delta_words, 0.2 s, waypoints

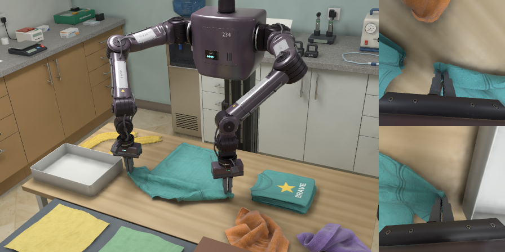R -297 954 1417, 0 100 0, -96 0 27, 3. L 93 949 1241, 0 100 -1, -99 0 -13, 4. Base. Camera 985, -2 47 88, 100 5 0

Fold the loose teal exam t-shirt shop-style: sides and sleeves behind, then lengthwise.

R left 1 tipaway 0 open 23 L right 1 down 1 tipaway 0 open 24 B500500500
